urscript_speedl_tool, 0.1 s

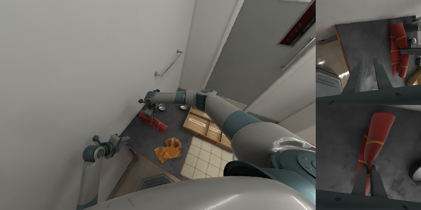R -48 769 483, 0 100 -1, 48 1 88, 10. L -217 722 277, 30 79 54, 46 -61 65, 28. Base. Head -12 50. Camera 1635, 0 77 64, 100 0 0

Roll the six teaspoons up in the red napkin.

speedl(in_tool([0.000, 0.065, 0.050, 0.00, 0.00, 0.00]), a=5) # right
rq_move(240) # right
speedl(in_tool([0.000, 0.000, 0.000, 0.00, 0.00, 0.00]), a=5) # left
rq_move(199) # left
set_base([0.000, 0.000, 0.00])
set_head([0.00, 0.00])
